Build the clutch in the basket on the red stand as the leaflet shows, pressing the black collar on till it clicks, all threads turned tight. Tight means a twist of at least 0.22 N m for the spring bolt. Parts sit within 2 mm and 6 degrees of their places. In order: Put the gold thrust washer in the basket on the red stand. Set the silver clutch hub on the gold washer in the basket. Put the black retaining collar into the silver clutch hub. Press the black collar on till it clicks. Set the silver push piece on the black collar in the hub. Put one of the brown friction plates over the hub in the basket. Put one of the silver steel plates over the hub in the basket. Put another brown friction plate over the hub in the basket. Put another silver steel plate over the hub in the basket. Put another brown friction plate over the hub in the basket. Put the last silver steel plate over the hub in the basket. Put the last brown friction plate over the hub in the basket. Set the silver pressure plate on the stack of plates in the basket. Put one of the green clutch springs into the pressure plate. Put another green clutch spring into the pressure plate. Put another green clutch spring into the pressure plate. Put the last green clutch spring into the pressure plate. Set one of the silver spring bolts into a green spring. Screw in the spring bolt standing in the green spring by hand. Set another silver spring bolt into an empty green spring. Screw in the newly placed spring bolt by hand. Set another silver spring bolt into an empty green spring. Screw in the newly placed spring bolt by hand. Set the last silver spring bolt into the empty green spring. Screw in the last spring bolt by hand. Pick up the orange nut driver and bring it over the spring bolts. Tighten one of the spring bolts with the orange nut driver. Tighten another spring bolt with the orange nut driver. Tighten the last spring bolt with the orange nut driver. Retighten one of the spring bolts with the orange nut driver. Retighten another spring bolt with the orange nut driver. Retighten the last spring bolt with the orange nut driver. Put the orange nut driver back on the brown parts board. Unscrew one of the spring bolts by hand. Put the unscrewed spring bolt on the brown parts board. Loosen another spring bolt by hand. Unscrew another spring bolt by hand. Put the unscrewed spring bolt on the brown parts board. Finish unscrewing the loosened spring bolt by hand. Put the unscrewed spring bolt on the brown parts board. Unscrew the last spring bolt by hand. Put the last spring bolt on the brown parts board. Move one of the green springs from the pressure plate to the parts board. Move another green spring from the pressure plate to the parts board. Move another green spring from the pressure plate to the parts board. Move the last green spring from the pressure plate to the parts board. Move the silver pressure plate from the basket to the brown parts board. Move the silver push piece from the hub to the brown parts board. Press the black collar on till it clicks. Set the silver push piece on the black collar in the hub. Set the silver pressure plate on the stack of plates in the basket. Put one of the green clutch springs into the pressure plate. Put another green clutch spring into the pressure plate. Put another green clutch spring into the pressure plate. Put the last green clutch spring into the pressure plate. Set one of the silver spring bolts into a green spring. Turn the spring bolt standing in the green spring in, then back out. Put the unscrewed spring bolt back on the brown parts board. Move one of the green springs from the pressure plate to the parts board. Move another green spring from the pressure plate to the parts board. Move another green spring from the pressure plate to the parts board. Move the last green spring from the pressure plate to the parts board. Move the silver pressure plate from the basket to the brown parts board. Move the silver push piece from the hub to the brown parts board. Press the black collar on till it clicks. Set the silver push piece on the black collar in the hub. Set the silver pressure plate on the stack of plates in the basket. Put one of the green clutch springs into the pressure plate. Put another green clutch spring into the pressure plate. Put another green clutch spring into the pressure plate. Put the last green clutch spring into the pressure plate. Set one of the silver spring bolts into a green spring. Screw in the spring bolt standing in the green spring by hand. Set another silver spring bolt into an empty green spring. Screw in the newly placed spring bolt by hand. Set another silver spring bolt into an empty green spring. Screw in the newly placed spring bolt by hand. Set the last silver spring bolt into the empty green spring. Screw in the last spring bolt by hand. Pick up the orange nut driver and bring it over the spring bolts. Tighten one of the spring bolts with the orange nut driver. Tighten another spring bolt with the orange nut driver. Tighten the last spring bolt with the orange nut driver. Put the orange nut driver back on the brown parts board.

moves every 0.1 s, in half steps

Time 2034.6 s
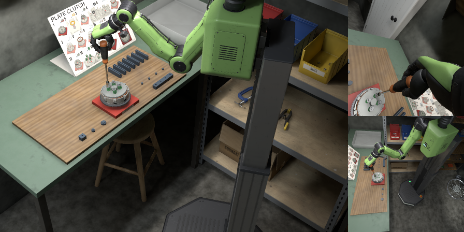C543 R441784656501598520400499507020t507526624i524561625m506562625r490543556e521781638

hold
hold
Rt509538485m499484492
hold
Rt510538484
